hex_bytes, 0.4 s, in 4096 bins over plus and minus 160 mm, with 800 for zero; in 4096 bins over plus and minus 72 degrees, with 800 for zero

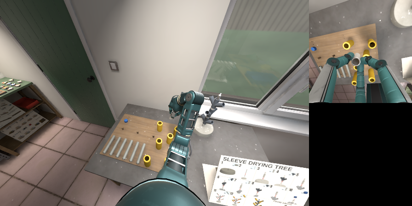R 129 528 447, -7 99 12, 55 14 -82, 12, tips 0 -28 158, 6 3 151, -7 4 151. Base. Head 8 43. Camera 791, 0 68 73, 100 0 0

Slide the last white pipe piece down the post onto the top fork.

CD28494717907FCA5AFF1800800800800800800800800800800800800800800
